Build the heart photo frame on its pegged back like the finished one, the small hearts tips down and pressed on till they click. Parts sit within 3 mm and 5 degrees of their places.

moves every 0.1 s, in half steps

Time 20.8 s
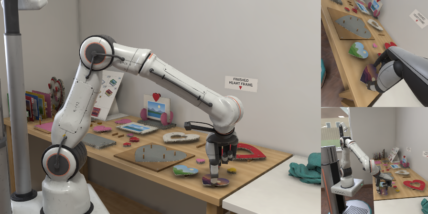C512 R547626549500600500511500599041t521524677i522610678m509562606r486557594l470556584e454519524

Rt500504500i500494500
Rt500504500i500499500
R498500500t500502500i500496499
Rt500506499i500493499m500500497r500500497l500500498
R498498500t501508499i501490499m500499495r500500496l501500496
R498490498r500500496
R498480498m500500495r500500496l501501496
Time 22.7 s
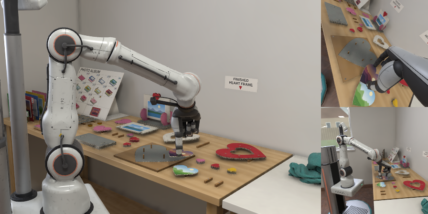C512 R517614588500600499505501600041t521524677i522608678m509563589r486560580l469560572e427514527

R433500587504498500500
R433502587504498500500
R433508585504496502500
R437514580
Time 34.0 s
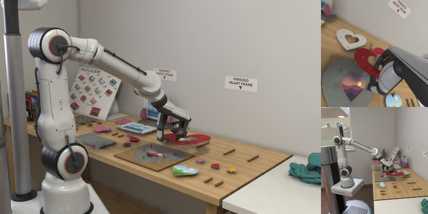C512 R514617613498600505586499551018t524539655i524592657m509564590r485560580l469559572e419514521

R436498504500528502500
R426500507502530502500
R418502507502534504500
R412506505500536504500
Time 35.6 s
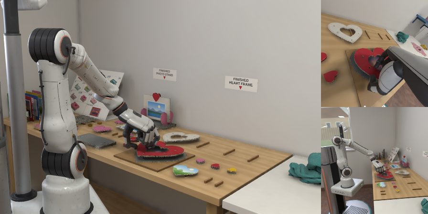C512 R482627616502599511600498501018t524539655i524592657m509564590r485560580l469559572e421515515

R500522498
R500524498
R500516498
hold
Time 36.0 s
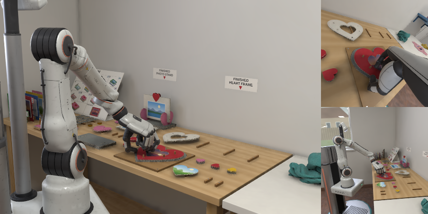C512 R482631616502599511600498501018t524539655i524592657m509564590r485560580l469559572e422514518

R500502498
hold
Rt500508497i501492497m500500499r500501499
Rt500503499i500497499m500500499r500500499
Rt500499500i500501500m500500501r500499500
Rt500498500m500500501r500500501
Rt500497500i500503500
Rt500497500i500504500
Rt499496500i499507500m500499502r500499502l500499502
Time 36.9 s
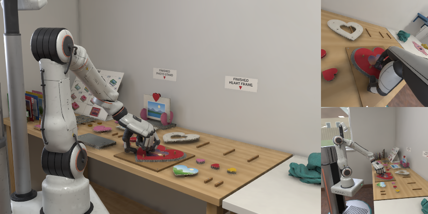C512 R481631616502599511600498501021t524536655i524594656m509564590r486560580l469559572e422514518

Rt500498500i499507500m500499507
Rt500499500m500498510r500497509l501497507
Rm500499510l501499504
Rm500500508r500499505l501498508
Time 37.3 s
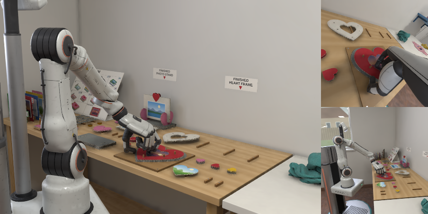C512 R481631616502599511600498501025t524534655i524600656m509562600r486557588l469557578e422514518

Rt499501500i499501501r500500503l501499506
Ri499500501m500500503r500500503
hold
Rr500500503l500500501
R502498498t500497500i499503501
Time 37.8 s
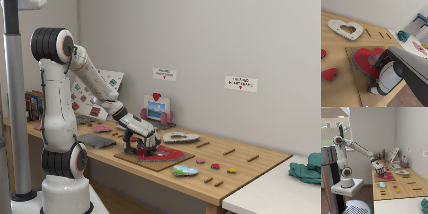C512 R482631616502599511600498501024t523535655i523600656m509562605r486557592l470556584e422514518

R500482498t500496501i499504502
R502464504i499505502
R515456533498500498500i500501501
R530462563496500498500i500499500
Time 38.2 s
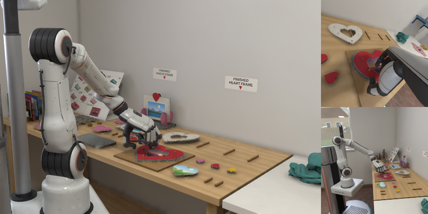C512 R482626617502599511600498501030t523531656i523604658m509562605r486557594l469556584e422514518

R539476581494500498500
R541486586492502498500
R541494588492502498500
R539496589494500498500
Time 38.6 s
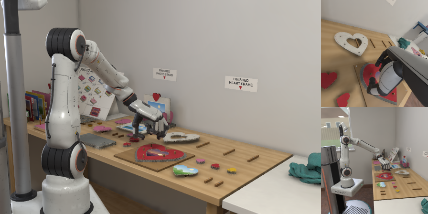C512 R491622637503600504600497501030t523531656i523603658m509562605r486557594l469556584e428515539

R539496587496500496500
R541496586496502496500
R541498586496500496500
R541500586494500496500
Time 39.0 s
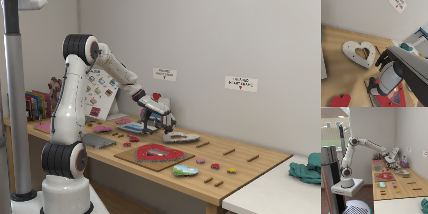C512 R500622656504600498600496500030t523531656i523603658m509562605r486557594l469556584e435521559

R539502587494500496500
R537506583496500496500
R528516559498500496500
R515524531498500498500
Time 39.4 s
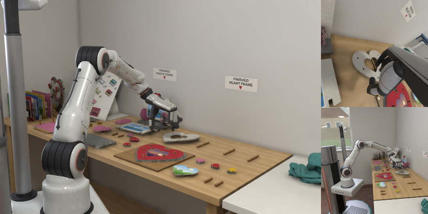C512 R508624672506600492600494500030t523531656i523603658m509562605r486557594l469556584e440531576

R506516512500500498500
hold
hold
hold
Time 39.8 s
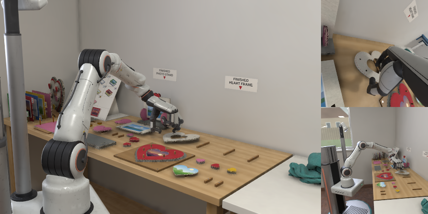C512 R509626674507599492600493500030t523531656i523603658m509562605r486557594l469556584e441533579

hold
hold
hold
R500498496
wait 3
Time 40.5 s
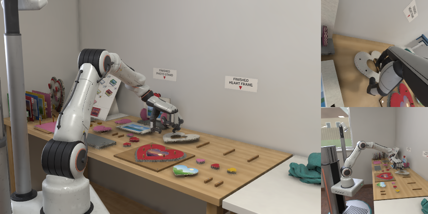C512 R509626674507599492600493500030t523531656i523603658m509562605r486557594l469556584e441533579

R498522498500500498500t500505499i501495498
R498542498
R500536498500500498500
R500512498i500495499
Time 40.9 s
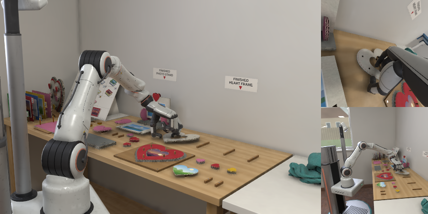C512 R509633674508599492600492500023t523536655i524598657m509562605r486557594l469556584e441534580

Ri500495500
Rt501502499i501495500
Rt501505499i501495500
Rt501504500i501495500
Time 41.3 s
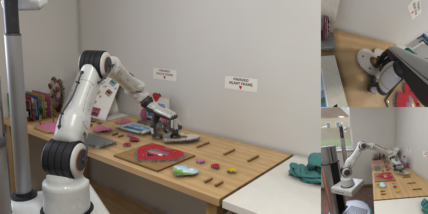C512 R509633674508599492600492500018t524538654i525593656m509562605r486557594l469556584e441534580

Rt500504500i500495500
R500496498t500500499i500499499
R500486498t500502498i500497498m500500497r500500498l501500498
R500474498m500500496r500500496l501501496
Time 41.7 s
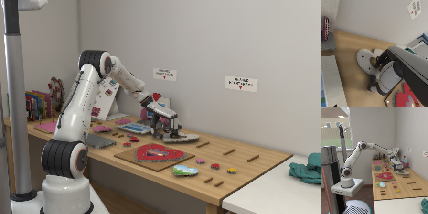C512 R509632674508599492600492500016t524539654i525591656m509562605r486557593l470556584e441534580

R500456496502500500500t501504499i501495499m500500495r500500496
R498444490504500502500t501505499m500500496r500500496l500500496
R485442463506500502500t501506499i501494498m500500496r500501496l500501497
R472450435506500502500t500507498i501493497m500500496r500501496l500501497
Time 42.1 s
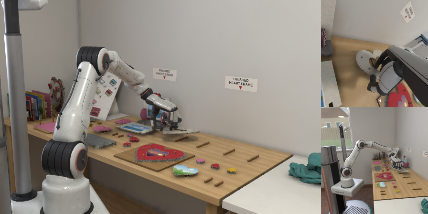C512 R508622671507600495600493500016t524539654i525590657m509562599r486557588l470556579e440529574

R463464415506500504500t500508498i501492497m500500496r500501497l500501497
R460480407504500504500m500501496r500501497l500501497
R460492405504500504500
R458498406504500504500t501510497i502491496m500501497r499501497l500501498
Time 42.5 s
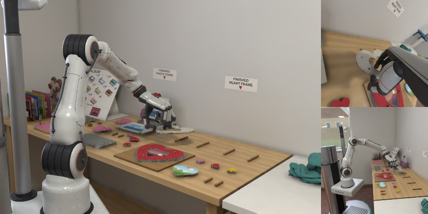C512 R501617655506600499600494500016t524539655i525590657m509562594r486559584l469558576e433519554

R458500406504500504500t501511497i502490496m500501497r499501497l500501498
R458500406502500504500
R460502405502500504500m500501497r500502498l501501498
R460504407502500504500
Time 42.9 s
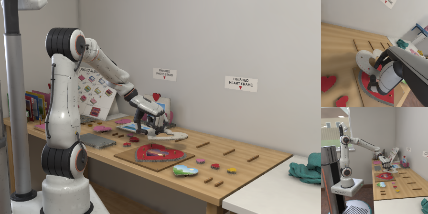C512 R491617633503600504600497500016t524540655i525590657m509564591r486560581l469559573e426514533

R463508409504500504500
R465512417504500504500
R478520445502500504500
R489526474500500504500
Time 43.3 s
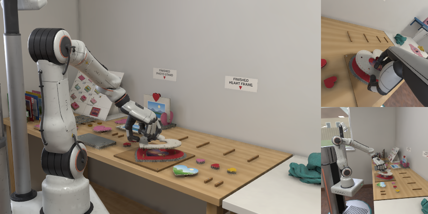C512 R483620617502600508600498501016t524540655i525590657m509564589r486561580l469560573e421515515

R498520492
hold
R500498498
hold
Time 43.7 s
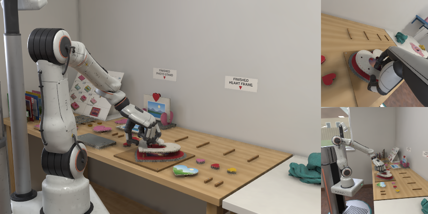C512 R483622616500600508600500501016t524540655i525590657m509564589r486561580l469560573e421515515

R500500498
R502510498498500496500
R504522498496500494500
R502524498
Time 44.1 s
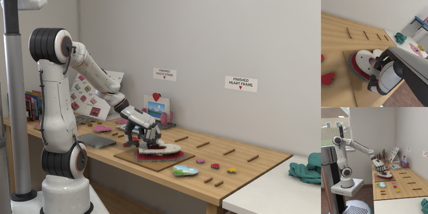C512 R483625615503600506600497501016t524540655i525590657m509564589r486561580l469560573e421515517

R500520498
R500516498
R500516500
hold
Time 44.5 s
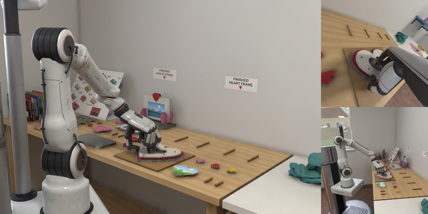C512 R483629615503600505600497501016t524540655i525590657m509564589r486561580l469560573e422514520

hold
hold
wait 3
R502500500
hold
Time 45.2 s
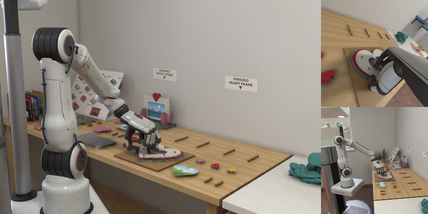C512 R483629615503600506600497501016t524540655i525590657m509564589r486561580l469560573e422514520

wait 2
Rt500505498i500495498r500500499
Rt500499500i500499500r500500499
Ri500501500r500500501
Rt500498500i500502500r500500501
Rt500497500i500503500
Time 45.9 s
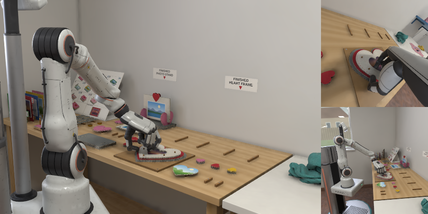C512 R483629615503600506600497501018t524539655i525591657m509564589r486560581l469560572e422514520

Rt499496500i499506500m500498507r500499503l500499502
Rt500499499i499505499m500497510r500495505l501497508
Ri499503499m500497511r500497509l500498505
Rm500500509l501496505
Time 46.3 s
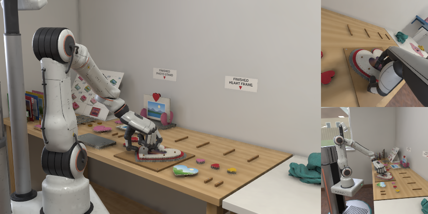C512 R483629615503600506600497501021t524536655i524597657m509561599r486556586l470557578e422514520

Rm500501506r500501505l501498504
Rm500501504r500500503l501498504
Rr500500503
Rl500500502
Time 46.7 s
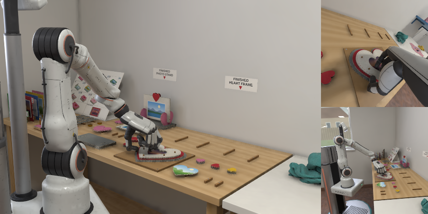C512 R483629615503600506600497501021t524537654i524597656m509562605r486557593l470555583e422514520

Rl500501502
hold
R500490498t499495500i499505500
R500472500
R493462522500506500500
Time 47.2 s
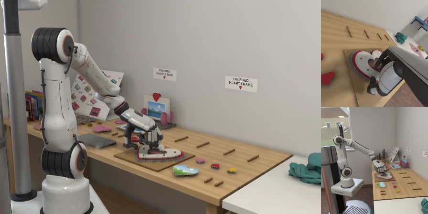C512 R483625616503600506600497500028t523533654i523601657m509562605r486557593l470555584e422514519

R482466559500514500500
R475478589498520500500
R472488601496526502500
R472496603496530502500
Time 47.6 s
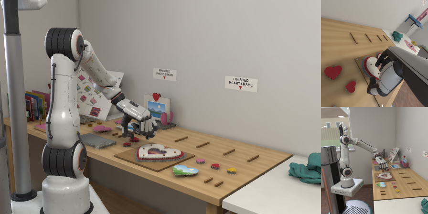C512 R478621635504600504598497483029t523532654i523602657m509562605r486557593l470555584e426514536

R472500603498530502500
R470500603498528502500
R470498605498528502500
R472500603498528502500
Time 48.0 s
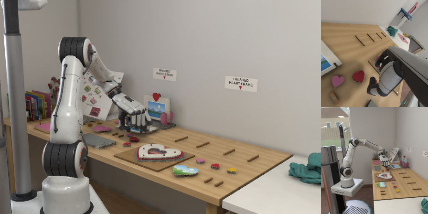C512 R471621658504600500592496461029t523532654i523602657m509562605r486557593l470555584e428522564

R474502599500528502500
R476506593500526502500
R477510583500522502500
R479516577500522502500
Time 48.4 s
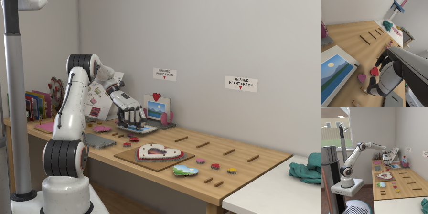C512 R466623677503600498583496445029t523532654i523602657m509562605r486557593l470555584e428538587

R484524555500522502500
R493538528500520502500
R500534508502514502500
hold
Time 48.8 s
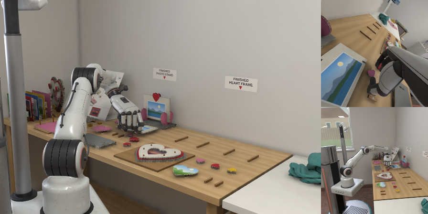C512 R465630682502600497575496434029t523532654i523602657m509562605r486557593l470555584e429551599

R500500498
hold
Rt500502500i500499500
R500510498t501508500i501495500
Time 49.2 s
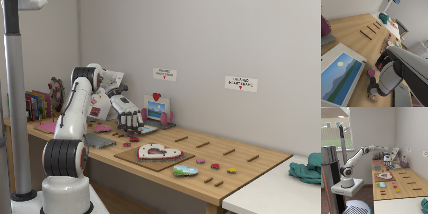C512 R464630683502600498575497434028t523533654i523601657m509562605r486557593l470555584e429551599

R500528500
R500530500i501495500
R500516498i500495500
R500504498t500501500i500495500
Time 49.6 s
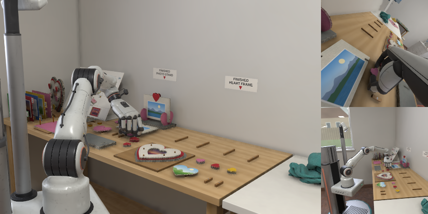C512 R464635683502600497575497434017t524540654i524594656m509562605r486557593l470555584e429552600

Rt500501500i500495500
Rt500502500i500495500
Rt500499500i500499500
Rt500500499i500499499
Rt500502498i500497498m500500496r499501497l500501497
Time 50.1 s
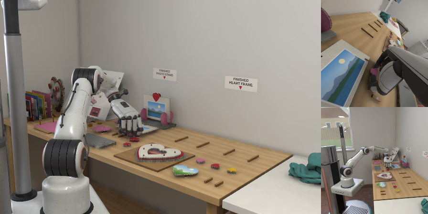C512 R464635683502600498575497434016t524540654i524592656m509562605r486557593l470556584e429552600

R500494496t501505498i501495498r500500496l501501496
R500480496m500500495r500500496
R502462496500494500500t501505499i501495499m500500495r500500496l501501496
R502448492500486500500i500496499r500500496
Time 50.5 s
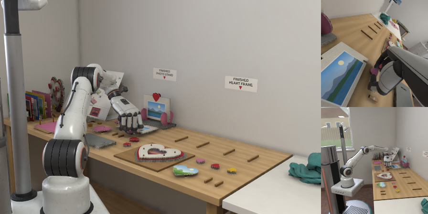C512 R465630682502600497577497437014t524541654i525590656m509562598r486557588l470557579e429551599

R509448472500480500500t500502500i500498500m500500496r500501496l500501497
R518458443500476500500t500503500i500497500m500500496r500501496l500501497
R525470419500472500500t500504499i501496499m500500496r500501496l500501497
R527480409500472500500t500505499i501495498m500500496r499501496l500501497
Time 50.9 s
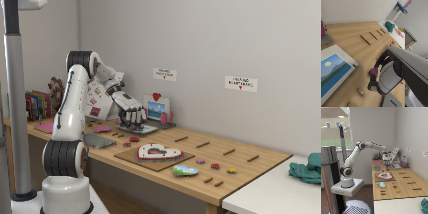C512 R469622670502600498588498453014t524541654i525591657m509562593r486558583l470558575e428535584

R528490407500472498500t500505498m500501496l500501497
R528496407500472498500r499502498
R530498405498472498500t501506498i501494498m500502498r500502498
R530498405498472500500l500500499
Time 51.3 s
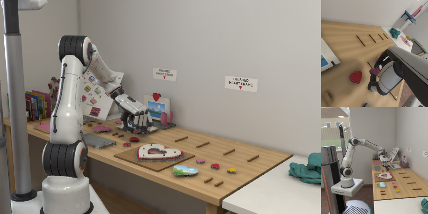C512 R475621652502600499596497471014t524541654i525590656m509563590r486560580l469559573e428521561

R530498407498472500500
R530500407500472498500
R530502407500472498500
R529506409498472498500
